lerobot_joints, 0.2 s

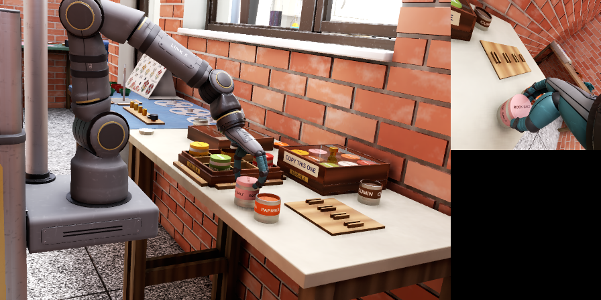R joints -11 -17 -37 136 -56 43 81, 328 -221 858, 0 0 -100, 34 -94 0, 44, tips 12 11 104, 18 68 105, 3 67 105. Torso joints 400. Base. Camera -203 -1074 1175, 47 85 -25, 88 -46 9
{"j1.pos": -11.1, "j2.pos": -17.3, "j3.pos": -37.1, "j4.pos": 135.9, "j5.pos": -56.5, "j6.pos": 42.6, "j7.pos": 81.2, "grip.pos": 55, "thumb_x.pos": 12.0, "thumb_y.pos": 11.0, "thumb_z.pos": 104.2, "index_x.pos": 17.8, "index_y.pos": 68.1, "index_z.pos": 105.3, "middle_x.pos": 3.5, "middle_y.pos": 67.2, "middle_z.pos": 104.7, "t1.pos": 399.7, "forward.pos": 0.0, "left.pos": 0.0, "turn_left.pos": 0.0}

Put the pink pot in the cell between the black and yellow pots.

{"j1.pos": -13.1, "j2.pos": -21.6, "j3.pos": -36.8, "j4.pos": 132.9, "j5.pos": -54.2, "j6.pos": 48.2, "j7.pos": 75.7, "grip.pos": 36, "thumb_x.pos": 14.7, "thumb_y.pos": 39.4, "thumb_z.pos": 97.6, "index_x.pos": 17.1, "index_y.pos": 49.1, "index_z.pos": 101.4, "middle_x.pos": 3.9, "middle_y.pos": 56.6, "middle_z.pos": 103.0, "t1.pos": 399.7, "forward.pos": 0.0, "left.pos": -0.1, "turn_left.pos": 0.0}
